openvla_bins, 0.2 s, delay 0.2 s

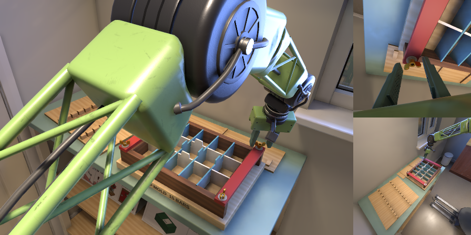R 256 83 842, -7 69 72, -100 -8 -2, 42. Base. Camera 632, 3 -84 -55

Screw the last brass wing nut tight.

128 127 127 119 131 127 102 128 128 128
